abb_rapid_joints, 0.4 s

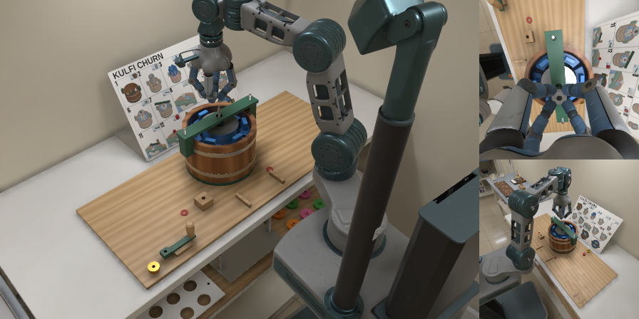R joints 24 -46 11 79 -10 89 77, 553 82 275, 0 0 -100, 70 -71 0, 20, tips 0 -19 155, 20 0 156, 0 20 156, -19 0 156. Torso joints 582. Base. Camera -372 686 1039, 59 -44 -68, -60 -80 0
MoveAbsJ [24.3,-46.1,11.2,79.4,-9.5,89.1,76.6], vmax, fine, tool0;
g_MoveTo 20.0;
Set_thumb [0.0,-19.2,155.3];
Set_index [19.6,0.0,156.1];
Set_middle [0.0,19.7,156.3];
Set_ring [-19.4,0.0,156.2];
Set_torso [581.5];
Set_base [0.0,0.0,0.0];

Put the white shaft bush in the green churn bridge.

MoveAbsJ [25.2,-45.7,9.8,83.1,-4.2,87.1,70.1], vmax, fine, tool0;
g_MoveTo 5.0;
Set_thumb [0.0,6.2,138.9];
Set_index [-20.4,1.0,125.1];
Set_middle [0.0,-21.6,123.8];
Set_ring [21.6,1.0,124.2];
